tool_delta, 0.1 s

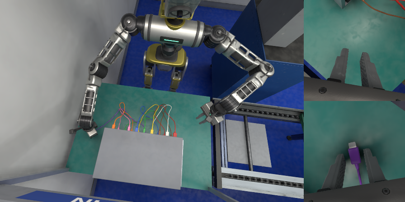R -358 951 127, -19 97 -15, -62 0 79, 33. L 305 779 179, -31 94 -15, -45 0 89, 22. Base. Camera 971, 4 94 35, 100 -4 0

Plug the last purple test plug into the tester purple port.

R500500503500500500500 B500500500
